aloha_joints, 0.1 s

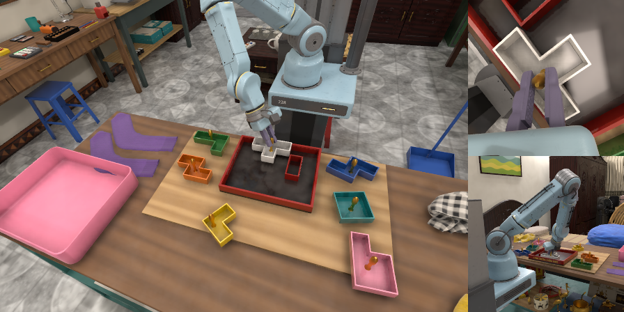R joints 53 48 46 130 -4 10 93, 469 -21 72, 22 49 -84, 91 -40 1, 13. Torso joints 510. Base. Camera 1033 124 625, -62 -30 -72, -36 93 -8
[0.928, 0.835, 0.808, 2.273, -0.067, 0.183, 1.628, 0.18, 0.510, 0.000, 0.000, 0.000]

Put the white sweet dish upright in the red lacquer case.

[0.921, 0.847, 0.798, 2.273, -0.066, 0.169, 1.627, 0.10, 0.510, 0.000, 0.000, 0.000]
